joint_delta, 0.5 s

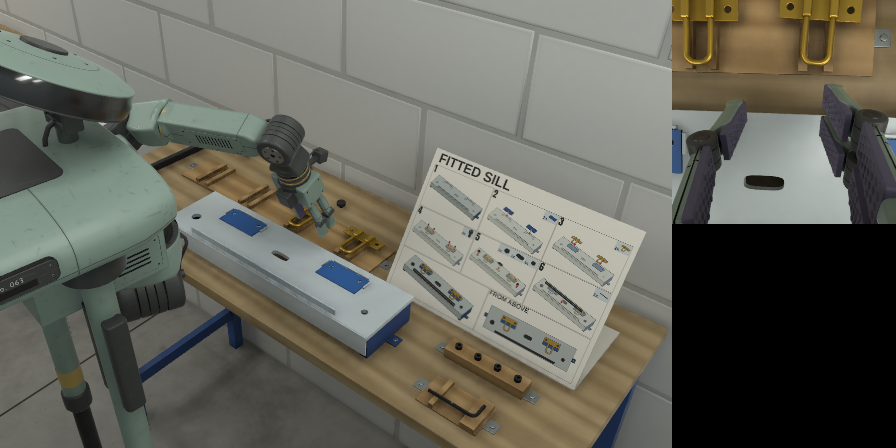R joints -73 107 65 136 84 92 -75, 612 27 125, 38 12 -92, 16 -98 -6, 58. Torso joints 618. Base. Camera -156 -898 976, 54 60 -59, 75 -67 1

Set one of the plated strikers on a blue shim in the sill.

R351416574545751406610500 B500500500
